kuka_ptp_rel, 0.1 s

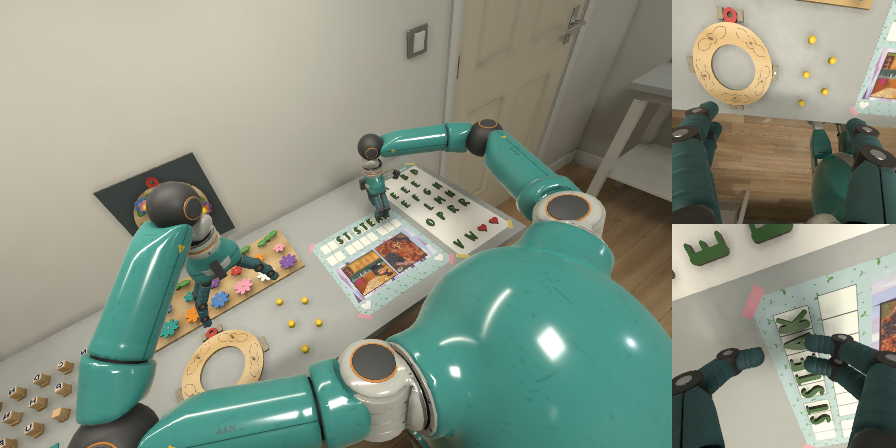R joints 111 56 -71 88 -88 92 74, 572 -144 28, -1 0 -100, -96 29 1, 36, tips 0 -27 130, 12 26 130, -12 26 130. L joints 106 101 -37 115 -60 115 -39, 385 339 235, 0 -1 -100, 0 -100 1, 126, tips 0 75 145, 12 -74 147, -12 -74 147. Torso joints 343. Base. Camera -43 298 717, 66 -30 -69, -55 -82 -17

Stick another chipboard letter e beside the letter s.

R: PTP_REL {A1 -0.67, A2 2.02, A3 0.14, A4 -0.57, A5 -0.06, A6 0.17, A7 -2.97}
R: GRIP(35.9)
L: PTP_REL {A1 -0.02, A2 0.03, A3 -0.01, A4 -0.03, A5 -0.01, A6 -0.01, A7 -0.06}
